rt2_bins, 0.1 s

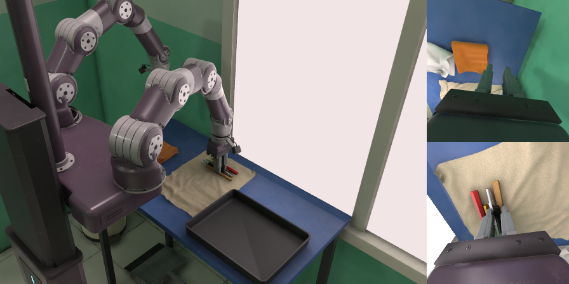R 508 -58 27, 0 0 -100, -100 -1 0, 18. L 515 245 163, 8 1 -100, 100 1 8, 25. Base. Camera -444 -913 1041, 60 56 -58, 69 -72 1

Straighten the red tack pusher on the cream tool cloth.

0 128 128 130 128 128 128 205 128 128 128 128 128 128 187 128 128 128
